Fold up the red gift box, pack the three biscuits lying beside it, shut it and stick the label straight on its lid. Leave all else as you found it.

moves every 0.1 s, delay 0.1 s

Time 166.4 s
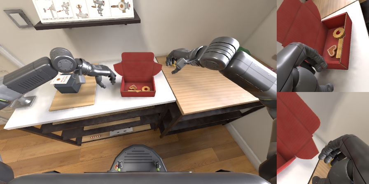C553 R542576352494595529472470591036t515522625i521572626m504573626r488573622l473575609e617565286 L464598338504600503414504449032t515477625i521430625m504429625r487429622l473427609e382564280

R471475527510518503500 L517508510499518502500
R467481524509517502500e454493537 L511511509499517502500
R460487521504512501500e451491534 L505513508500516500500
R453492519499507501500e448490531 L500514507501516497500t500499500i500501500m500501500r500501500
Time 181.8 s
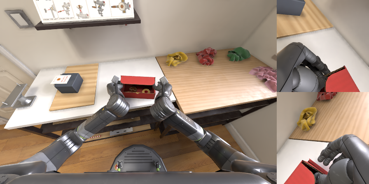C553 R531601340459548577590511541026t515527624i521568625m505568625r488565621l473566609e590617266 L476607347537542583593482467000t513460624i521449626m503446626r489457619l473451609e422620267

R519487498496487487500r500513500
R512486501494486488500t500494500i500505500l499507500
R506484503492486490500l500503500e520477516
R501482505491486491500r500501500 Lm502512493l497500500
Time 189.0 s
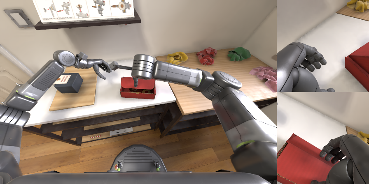C553 R499597343490599507508494600051t515514624i521579625m504580626r488580621l473582609e579570308 L453604364543589487463505407050t515486624i521421626m504421626r488420621l473418609e387580279

R501500499t501501500 L508507513503518507500
L509507512503518508500
L510507512503518508500
Rm500497499 L511505511503518507500
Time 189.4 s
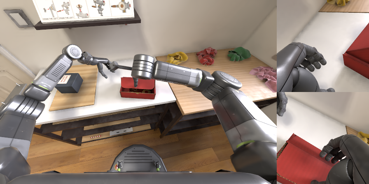C553 R499597343490599507508494600051t515514624i521579625m504579626r488580621l473582609e579570308 L455608369530594481440503420050t515486624i521421626m504421626r488420621l473418609e396580288

L511505509503518506500
L513505508506518504500
Rt500502500m501498500 L515504508508518501500t500501500i500498500m500498500r500498500l500498500
L517503507509517499500t500507500i500493500m500492500r500493500l500492500
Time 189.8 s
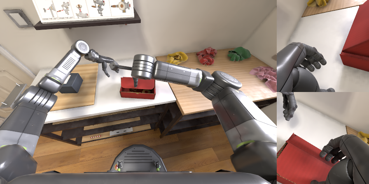C553 R499597343490599507508494600051t515514624i521579625m504579625r488580621l473582609e579570308 L460611374518597482419504441051t515486624i521420626m504420626r488420621l473418609e408577298

L518503506509517498500r500493500l500493500
L520503506510517498500
L521502505510517498500
L523502503509517498500
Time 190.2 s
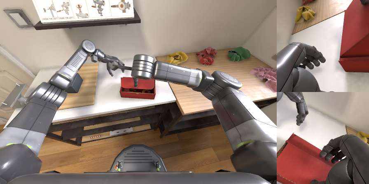C553 R499597343490599507508494600050t515514624i521579625m504579625r488580621l473582609e579570308 L467613377517598489409512461064t514492625i521414626m504413626r488413621l473411609e414577301

Rt500502500 L523501501509517498500
Rm500498499 L523501500509518498500
L522502499509517498500
L524503498509516498500
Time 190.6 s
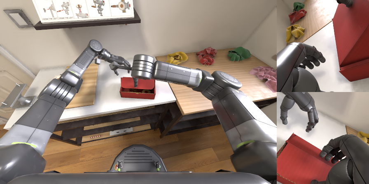C553 R499597343490599507508494600050t515514624i521579625m504579625r488580621l473582609e579570308 L477614378519598498402519490064t514493624i521414626m504413626r488413621l473411609e425576306

Rm499498500 L526505495508514498500
L536508489505509499500e514505501
L542511485e510511498
L530507488e506509498
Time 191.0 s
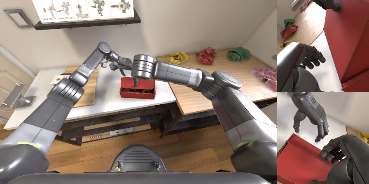C553 R499597343490599507508494600050t515514624i521579625m504579625r488580621l473582609e579570308 L489617376520598503402520505064t514493624i521414626m504413626r488413621l473411609e430577307

Rt500502500 L512502494
Rm500498500
hold
hold
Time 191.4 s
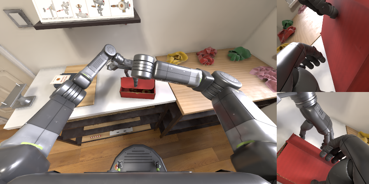C553 R499597343490599507508494600050t515514625i521579625m504579625r488580621l473582609e578570308 L494618374520598503402520505064t514493624i521414626m504413626r488413621l473411609e431580306

L499502496
L499504493
L499504493
R500500499t499502499 L500501495
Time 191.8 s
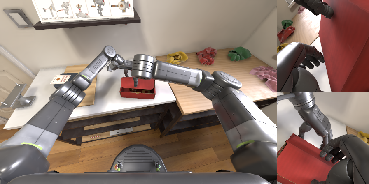C553 R499597343490599507508494600050t515514625i521579625m504579625r488580621l473582609e578569308 L494620372520598503402520505064t514493624i521414626m504413626r488413621l473411609e430581305

R500502498504500500500 L500499496
R500505497509500499500
R500507497511500499500e503503498 Lt501501500
R501508497512500499500t500502500e503503498 Li500499500
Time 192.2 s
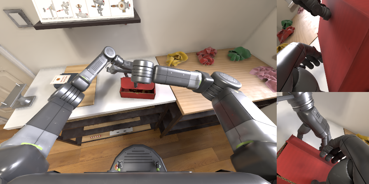C553 R499598342491598517507484598049t515514624i521579625m504578625r488580621l473582609e579571308 L494620371520598503402520504065t514493624i521414626m504413626r488413621l473411609e429582305

R501509498514500499500m501500500
R501511500516500499500
R501511503512500499500t500501501
R501510506m500501500 Lt501500500
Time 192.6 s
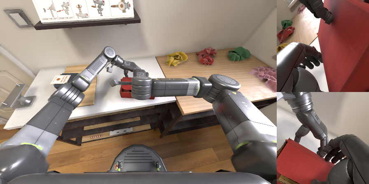C553 R499602343492594533507467594049t515515624i521579625m505578625r488580621l473582609e580572307 L494620371520598503402520504065t515494624i520413626m504413626r488413621l473411609e429582305

R501509510498500500500
R501510511493500501500 Li501499500
R501512507494500501500
R501514501
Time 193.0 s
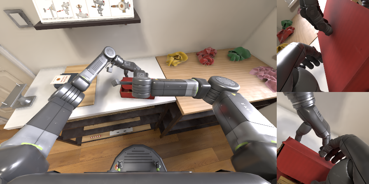C553 R499606346492595529507471596051t515513625i521579625m505579625r488580621l473582609e580574307 L494620371520598503402520504065t515493624i520413626m504413626r488413621l473411609e429582305

R501512496499500500500t500504500e501504498 Li501499499
R500511494497501500500t501506499i500498500r500495500l500496500e500502499
R500509492491501501500t501510499i500496500m499496500r500494500l500494500
R500507491486500501500r500499500 Li502499500
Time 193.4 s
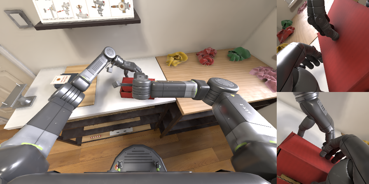C553 R499610345492596527508474596055t515511625i521579625m505583625r488580622l473580609e580576306 L494620371520598503402520504065t515493624i521414625m504413626r488413621l473411609e429582305

R500504491484500501500 Lt501500500
R500504492485500501500 L500499499
R500504493485500502500t501509499i500497499 Lt499500500
R500505494486500502500t500509499i500496499m500491499r500499500 Lt499500500i499500501
